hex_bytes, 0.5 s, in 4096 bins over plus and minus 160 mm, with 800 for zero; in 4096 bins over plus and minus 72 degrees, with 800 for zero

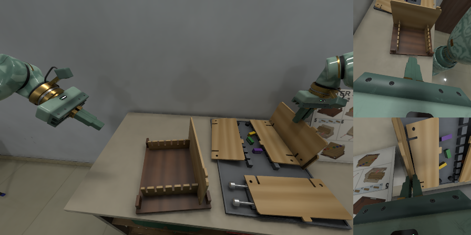R 504 327 388, 0 100 0, -100 0 9, 5. L -239 255 276, 70 71 -7, -9 0 -100, 0. Base. Head 0 39. Camera 1260, 0 63 78, 100 0 0

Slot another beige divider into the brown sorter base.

8018B65FE800800800FFF800800800800800800FFF800800800800800
